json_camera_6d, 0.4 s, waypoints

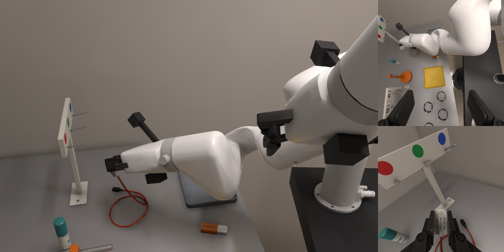R -168 88 950, -85 15 51, 48 -17 86, 21. L 158 26 536, -12 41 91, 99 8 9, 89. Camera 719, -1 -84 -54
{"right": {"position": [-0.168, 0.088, 0.950], "rotation": [-0.219, -0.973, -0.072, 0.481, -0.172, 0.860], "gripper": 0.021}, "left": {"position": [0.158, 0.026, 0.536], "rotation": [0.033, -0.911, 0.412, 0.993, 0.077, 0.092], "gripper": 0.089}}

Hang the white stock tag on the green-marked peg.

{"right": {"position": [-0.193, 0.025, 0.959], "rotation": [0.066, -0.975, -0.211, 0.104, -0.204, 0.973], "gripper": 0.016}, "left": {"position": [0.158, 0.026, 0.537], "rotation": [0.033, -0.910, 0.413, 0.993, 0.077, 0.091], "gripper": 0.089}}
